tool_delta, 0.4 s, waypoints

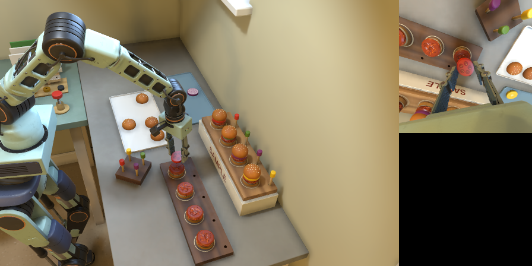R -36 937 885, 5 100 6, -81 1 59, 46. Base. Camera 1044, 3 69 73, 100 -4 0

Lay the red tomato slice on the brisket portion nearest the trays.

R519492514500501500499 B500500500
